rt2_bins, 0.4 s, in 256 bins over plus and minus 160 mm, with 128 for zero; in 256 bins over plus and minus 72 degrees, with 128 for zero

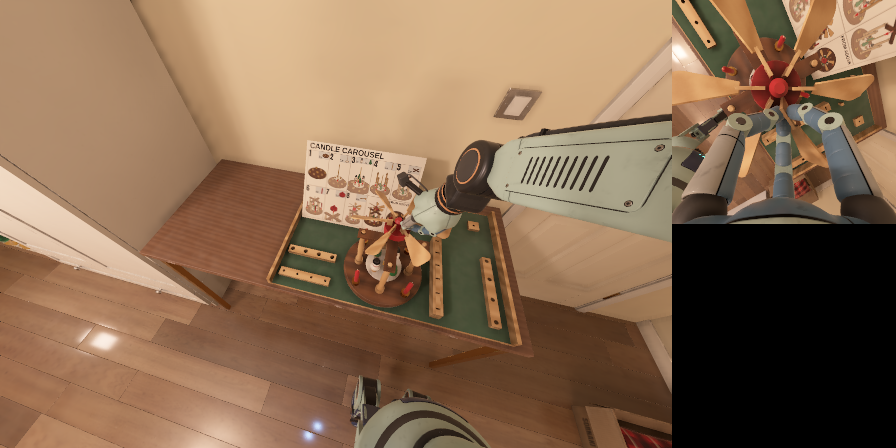R 403 125 301, 28 19 -94, 56 -83 1, 1, tips 0 -7 146, 10 6 147, -6 3 146. Base. Camera 43 228 744, 58 15 -80, 25 -97 0

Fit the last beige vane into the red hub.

0 132 128 127 127 146 126 255 128 128 128 128 128 128 128 128 128 128 128 128
